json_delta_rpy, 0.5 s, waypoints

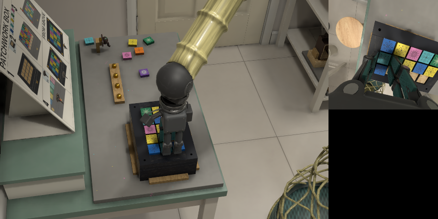R 683 216 918, 0 0 -100, 32 -95 0, 37. Camera 612 1012 1916, 8 -67 -74, -99 -15 3

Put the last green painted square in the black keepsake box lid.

{"arm": {"position": {"x": 6.7, "y": -23.6, "z": 31.8}, "rotation": {"roll": 0.0, "pitch": 0.0, "yaw": 1.0}, "grip": 0.39}}
